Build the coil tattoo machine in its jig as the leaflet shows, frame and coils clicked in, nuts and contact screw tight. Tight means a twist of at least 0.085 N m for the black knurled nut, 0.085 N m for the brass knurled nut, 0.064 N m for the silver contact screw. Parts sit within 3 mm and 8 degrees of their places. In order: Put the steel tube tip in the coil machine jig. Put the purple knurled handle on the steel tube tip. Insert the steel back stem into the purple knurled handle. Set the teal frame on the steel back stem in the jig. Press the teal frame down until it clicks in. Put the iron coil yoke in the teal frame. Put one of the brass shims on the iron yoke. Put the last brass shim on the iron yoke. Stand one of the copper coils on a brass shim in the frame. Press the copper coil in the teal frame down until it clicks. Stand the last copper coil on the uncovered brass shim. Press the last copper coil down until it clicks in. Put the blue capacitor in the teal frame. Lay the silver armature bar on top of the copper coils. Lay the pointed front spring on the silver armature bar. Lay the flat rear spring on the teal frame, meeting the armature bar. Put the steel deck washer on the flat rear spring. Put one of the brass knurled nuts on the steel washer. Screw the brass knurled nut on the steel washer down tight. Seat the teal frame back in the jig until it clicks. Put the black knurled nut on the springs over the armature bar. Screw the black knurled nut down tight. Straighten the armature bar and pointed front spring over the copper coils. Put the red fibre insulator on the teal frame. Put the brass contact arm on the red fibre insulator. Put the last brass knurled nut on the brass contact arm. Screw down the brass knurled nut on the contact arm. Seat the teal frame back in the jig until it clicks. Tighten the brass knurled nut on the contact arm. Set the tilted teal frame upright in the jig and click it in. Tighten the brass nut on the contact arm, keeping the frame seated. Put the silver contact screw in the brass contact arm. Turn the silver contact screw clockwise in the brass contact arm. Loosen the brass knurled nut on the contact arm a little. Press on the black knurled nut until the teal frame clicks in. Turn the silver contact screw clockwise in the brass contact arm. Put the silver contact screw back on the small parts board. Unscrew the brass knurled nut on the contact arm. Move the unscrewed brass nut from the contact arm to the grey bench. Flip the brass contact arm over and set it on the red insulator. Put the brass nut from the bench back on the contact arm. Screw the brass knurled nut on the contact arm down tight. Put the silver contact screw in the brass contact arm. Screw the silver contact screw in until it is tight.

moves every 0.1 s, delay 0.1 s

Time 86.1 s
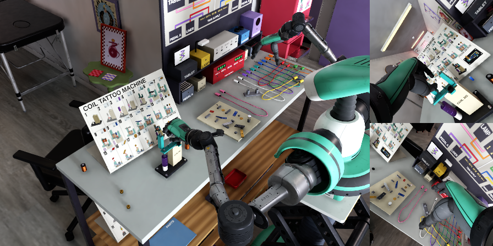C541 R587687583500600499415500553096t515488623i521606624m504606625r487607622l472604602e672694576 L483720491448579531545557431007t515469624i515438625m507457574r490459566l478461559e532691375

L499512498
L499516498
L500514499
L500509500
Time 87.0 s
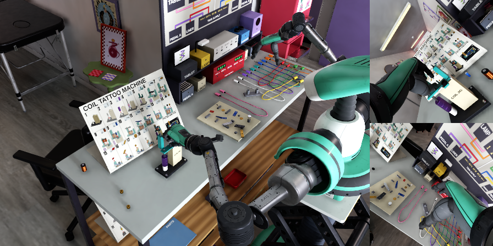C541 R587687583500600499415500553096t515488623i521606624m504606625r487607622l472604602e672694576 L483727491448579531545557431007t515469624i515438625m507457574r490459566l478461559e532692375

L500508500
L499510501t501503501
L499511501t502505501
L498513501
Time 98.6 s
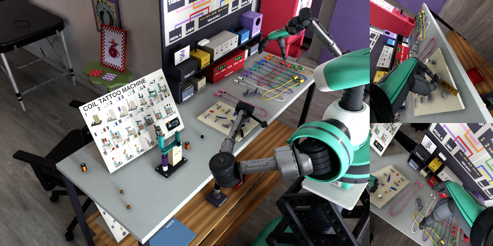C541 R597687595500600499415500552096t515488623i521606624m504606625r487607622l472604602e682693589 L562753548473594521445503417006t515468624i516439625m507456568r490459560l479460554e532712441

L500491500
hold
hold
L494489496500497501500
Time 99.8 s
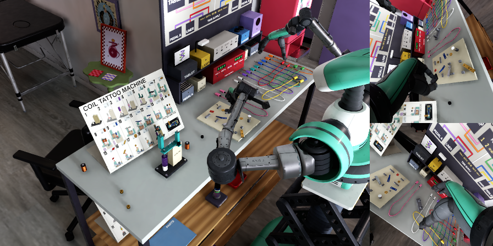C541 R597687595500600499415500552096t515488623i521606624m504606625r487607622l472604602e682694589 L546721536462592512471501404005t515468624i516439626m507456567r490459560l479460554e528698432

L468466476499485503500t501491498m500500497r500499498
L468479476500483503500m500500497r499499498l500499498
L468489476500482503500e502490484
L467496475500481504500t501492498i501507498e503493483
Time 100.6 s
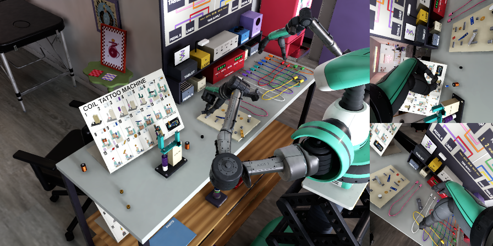C541 R597687595500600499415500552096t515488623i521606624m504606625r487607622l472604602e683693589 L519708515453588490521500402006t515468625i516439626m506456565r490458558l479459553e529690419

L462500472500481504500i500506498r500500501l500501501e504498486
L462500473500480504500i500505499m500500502
L463499472500480504500r500501501
L463501472499480504500i501505498l501500501
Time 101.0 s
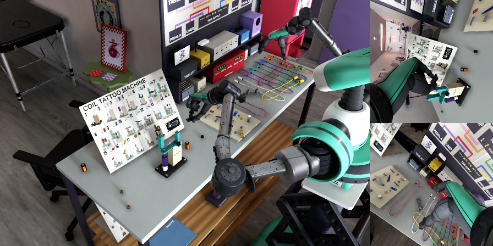C541 R597687595500600499415500552096t515488623i521606624m504606625r487607622l472604602e682693589 L503708504453585477546502411006t515468625i515439626m506456567r490458559l478460554e530689412

L464500473499481504500t500494498i501507498
L468501478499481504500t500493498m500500499r500499499l501499500
L474503482500482504500t501492498i501507498m500500498l500499499
L480517486500488503500t501493498
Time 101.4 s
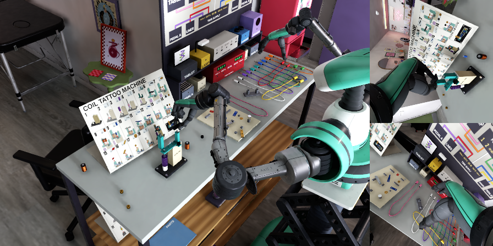C541 R597687595500600499415500552096t515488623i521606624m504606625r487607622l472604602e682693589 L488709493457583463570505429006t514468624i515439626m506456567r490458559l479459554e531690411

L483531487500494502500r500500499l500500499
L489537491m500500499
L496533496500500500500t501495499i501504499m500501500
L500520500m500500501r500500501l501500501
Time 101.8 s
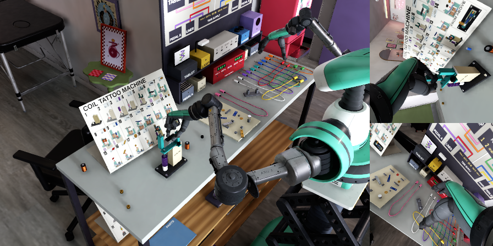C541 R597687595500600499415500552096t515488623i521606624m504606625r487607622l472604602e682693589 L484720489458582461574506433006t514468624i516439625m506456566r490458558l478459553e532693408

Lm500500502
hold
hold
hold
L500500501500499500500
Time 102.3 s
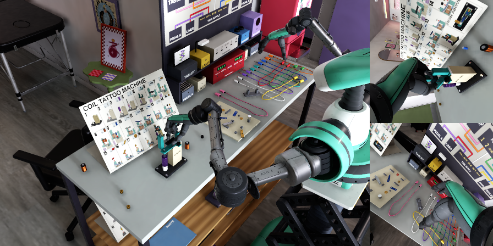C541 R597687595500600499415500552096t515488623i521606624m504606625r487607622l472604602e682693589 L484724489458582461574506433006t515468625i516439626m506456567r490458560l479459554e532694407

L500502502499497501500
L500503502
L500503501e499498502
L500502500
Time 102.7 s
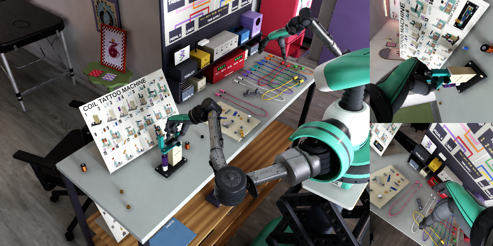C541 R597687595500600499415500552096t515488623i521606624m504606625r487607622l472604602e682693589 L484725489458581459575506435006t515468625i516439626m506456567r490458560l479459554e532695409

hold
hold
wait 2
L500502500
L500504500
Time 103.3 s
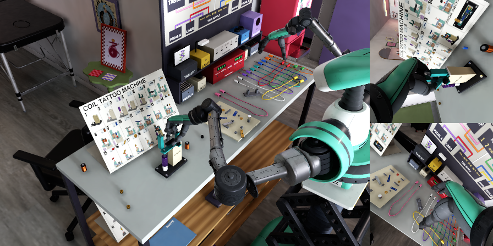C541 R597687595500600499415500552096t515488623i521606624m504606625r487607622l472604602e682693589 L484725489458581459575506435006t515468625i516439626m506456567r490458560l479459554e532694409

L500506500
L500506500
L500506500
L500506500
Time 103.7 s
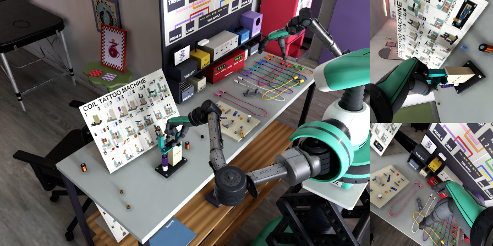C541 R597687595500600499415500552096t515488623i521606624m504606625r487607622l472604602e682693589 L484727489458581459575506435006t515468625i516439626m506456567r490458560l479459554e532695409

L500505500
L500503500
hold
hold
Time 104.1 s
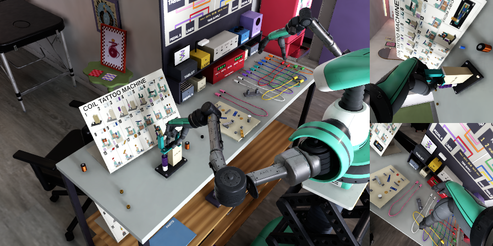C541 R597687595500600499415500552096t515488623i521606624m504606625r487607622l472604602e682693589 L484729489458581459575506435006t515468625i516439626m506456567r490458560l479459554e532695409

Lt501496499i500504499r500501501l500500501
Lt500498500i500502500
Lt500501500i500499500r500500499l500500499
Lt500501500r500499499l500500499
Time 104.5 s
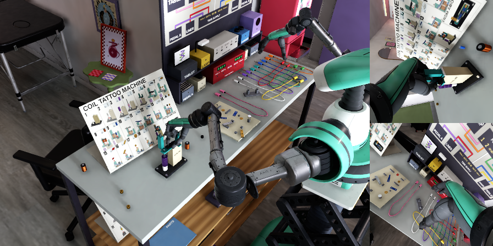C541 R597687595500600499415500552096t515488623i521606624m504606625r487607622l472604602e682693589 L484729489458581459575506435006t515468625i516438626m506456567r490459560l479459555e532695409

Lt500502500i500498500
Lt500502500i500498500
Lt500504500i500496500
Lm500500502r500500502l500500502
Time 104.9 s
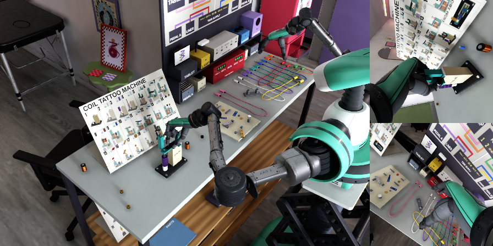C541 R597687595500600499415500552096t515488623i521606624m504606625r487607622l472604602e682693589 L484729490458581459575506435009t514470625i516437626m506456568r490458559l478459554e532695409

Li499498500r500502503
Lt501500500m500500502r500501504l500500503
Lm500500502r500502503
L500497500m500500502r500500502
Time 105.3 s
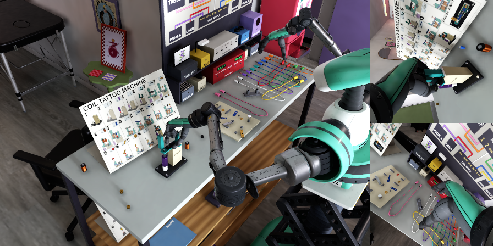C541 R597687595500600499415500552096t515488623i521606624m504606625r487607622l472604602e682693589 L484729490458581459575506435014t515473625i515434626m506456569r490459562l478459556e532695409

L500493500m500500502r500500502l500500501
L500488500m500500502r500500502
L501485500m500500502
L501488500m500500502l500501501
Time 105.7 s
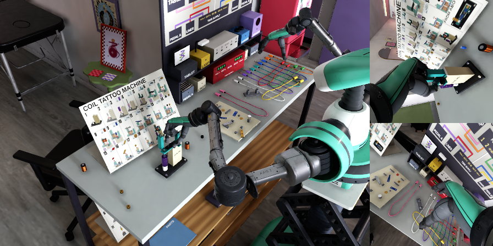C541 R597687595500600499415500552096t515488623i521606624m504606625r487607622l472604602e682693589 L483727489458581459575506435013t515473625i515434626m506456572r490460565l478459558e532695409

Ll501502502
L500498500m500500501
hold
hold
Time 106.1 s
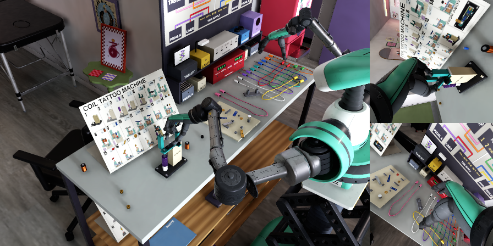C541 R597687595500600499415500552096t515488623i521606624m504606625r487607622l472604602e682693589 L484724490458581459575506435013t515473625i515434626m506456574r490460566l479461560e531694409

Li500499500
Lt500506501i499492501
Lt500519502i499479502
Lt500531500i500469499
Lt500532497i501470496
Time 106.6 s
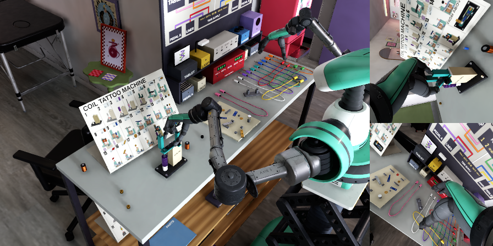C541 R597687595500600499415500552096t515488623i521606624m504606625r487607622l472604602e682693589 L484724490458581459575506435033t515485627i514418628m506456574r490460566l479461560e531694409

Lt500522496
hold
hold
hold
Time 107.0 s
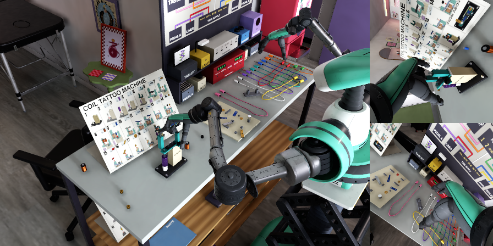C541 R597687595500600499415500552096t515488623i521606624m504606625r487607622l472604602e682693589 L484724490458581459575506435072t515512623i515394624m506456574r490460566l479461560e531694409

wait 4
L500488500t500489502i500512502
L501478502500500499500t500484501i500517499
L507477511500504497500t500484498i500516496
L515485521500508495500t500488492i500512488
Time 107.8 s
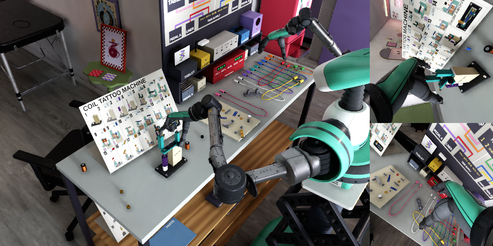C541 R597687595500600499415500552096t515488623i521606624m504606625r487607622l472604602e682693589 L484720490459581459575506435057t515503624i515406625m506456574r490460566l479461560e531693410

L522492532501512494500t501488485i501512485e495496516
L526496539502515492500t501491485i501511488
L528498543502517491500t501490490i501510494
L529499543502517490500t501489496i501509499
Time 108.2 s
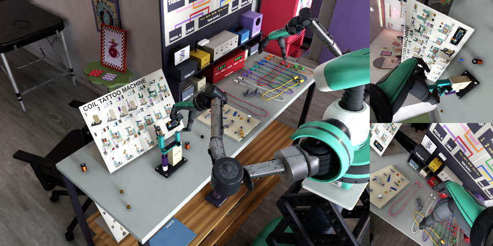C541 R597687595500600499415500552096t515488623i521606624m504606625r487607622l472604602e682693589 L491716502460585466565500424031t516486611i516423609m506456574r490460566l479461560e529692416

L529499544502516491500i501505500
L529499543502516491500t500497499i500504500
L528499543502517491500i500502500
L528499543502517491500t500501500e499499530
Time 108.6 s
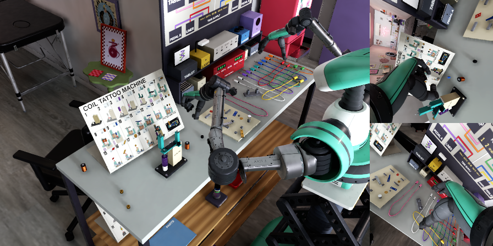C541 R597687595500600499415500552096t515488623i521606624m504606625r487607622l472604602e682693589 L503716520465591477546495411017t517476607i517431608m506456574r490460566l479461560e528693428

L529499544502517491500t500497500
L528499543502516491500t500500501i500501500
L527499542502516491500t500498499i500503499m500500499r500500499l500500499
L526501540502516491500t500498500i500500499m500500501r500499500l500499500
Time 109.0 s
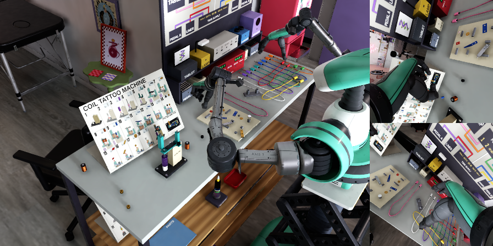C541 R597687595500600499415500552096t515488623i521606624m504606625r487607622l472604602e682693589 L516716540474596487520492402016t517475607i517433608m506456574r490460566l479461560e528693444

L525505538502516491500t500498499i500501499m500501500
L523510536502515492500t501499500i500499500m500500501r500500501l500500501
L522521534502513493500i500499501
L522530534502511494500e510512524
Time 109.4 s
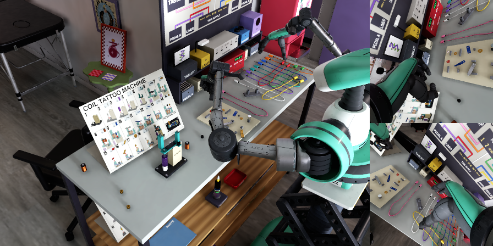C541 R597687595500600499415500552096t515488623i521606624m504606625r487607622l472604602e682693589 L525718553482598492500492400013t517473606i517434607m506457574r490459566l479460560e531695454

L521537533502511494500e511514523
L520538532502511494500
L520541530501512494500
L520540530501512494500
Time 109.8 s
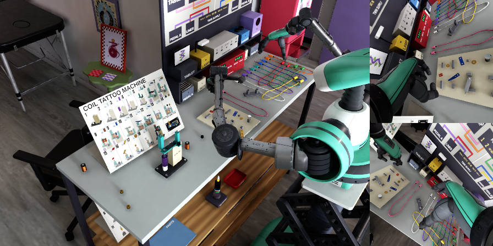C541 R597687595500600499415500552096t515488623i521606624m504606625r487607622l472604602e682693589 L534731567490599496484495401014t518473606i517433608m506456574r490460567l478461560e535700464

L519539530502511494500
L518536528502510494500
L513531520501507496500
L507525511501504498500
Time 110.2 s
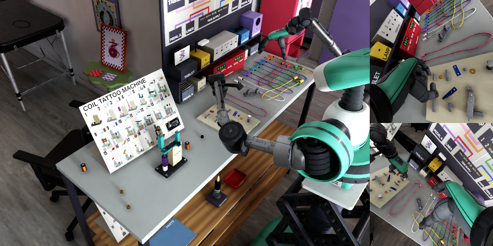C541 R597687595500600499415500552096t515488623i521606624m504606625r487607622l472604602e682693589 L543748580500600498466498406014t518473606i517433608m506456574r490460567l478461560e546707478

L502514504
hold
L500500499
hold
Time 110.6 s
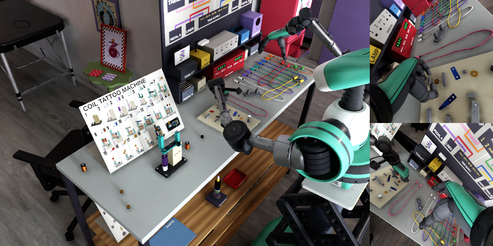C541 R597687595500600499415500552096t515488623i521606624m504606625r487607622l472604602e682693589 L545754582500600499464499407014t518473606i517433608m506456574r490460567l478461560e547709479

L500500500
L500504501
L500512501500501501500
L500518500
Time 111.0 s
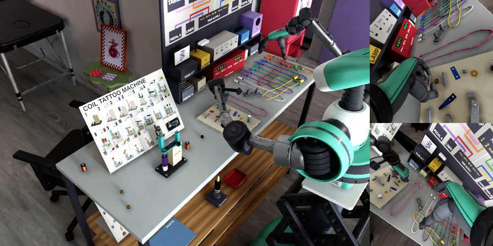C541 R597687595500600499415500552096t515488623i521606624m504606625r487607622l472604602e682693589 L545755582500600499464499407014t518473606i517433608m506456574r490460567l478461560e548709479

L500518500
L500513500
hold
L500501499
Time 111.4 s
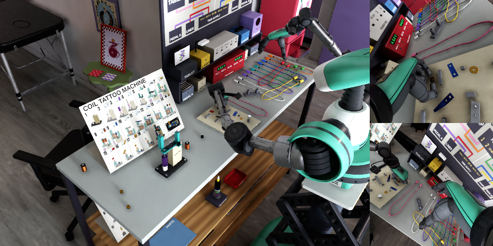C541 R597687595500600499415500552096t515488623i521606624m504606625r487607622l472604602e682693589 L545761582500600499464499407014t518473606i518433608m506456574r490460567l478461560e549711479

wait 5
L500501500i499500501
hold
Li499499501
Lt500498501i500502501
Lt500495500i501505500
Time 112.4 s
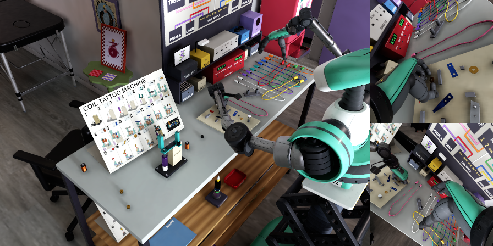C541 R597687595500600499415500552096t515488623i521606624m504606625r487607622l472604602e682693589 L545761582499600500464499407014t518473606i517434607m506456574r490460567l478461560e549712479

hold
Li501505500
Lt500498500i500504501
Li500504501
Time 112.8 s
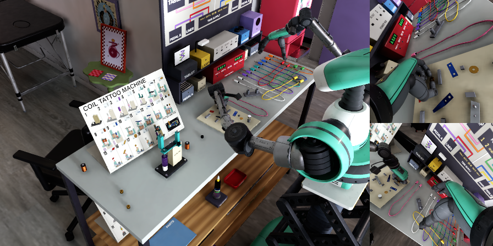C541 R597687595500600499415500552096t515488623i521606624m504606625r487607622l472604602e682693589 L545761582499600499464499407006t518469606i518439607m506456574r490460567l478461560e549712479

Lt500498500i500504500
Lt500500499i500501499r500500499l500500499
Lt500498498i500502498m500500497r500500497l500500498
Lt500497498l501500497
Lt500496499i500504499m500500497r500500497
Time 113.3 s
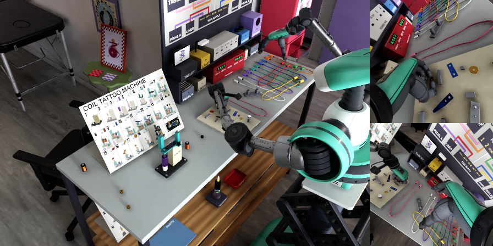C541 R597687595500600499415500552096t515488623i521606624m504606625r487607622l472604602e682693589 L545761582499600499464499407005t518468606i518441607m507456574r490460565l478461559e549712479

Lt500497499i501504499m500500497r500500497l501499497
Lm500500497r500500497
Lm500500497r500500497l500500498
Lm500500497r500500497l500500498
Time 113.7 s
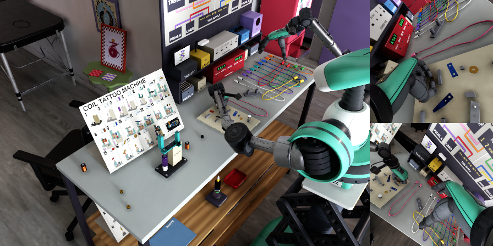C541 R597687595500600499415500552096t515488623i521606624m504606625r487607622l472604602e682693589 L545761582499600499464499407004t518468606i518440607m507456569r490460562l479460556e549712479

hold
Lm500500497r500499498l500499498
hold
L500500500
L500497500r499499499l500499499
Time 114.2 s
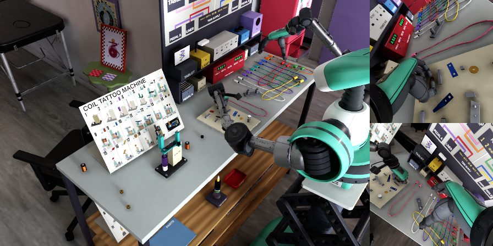C541 R597687595500600499415500552096t515488623i521606624m504606625r487607622l472604602e682693589 L545761582499600499464499407004t518467606i519440608m507456565r491459558l479459553e549712479

L500493500
L500490500
L500487500
L500484499
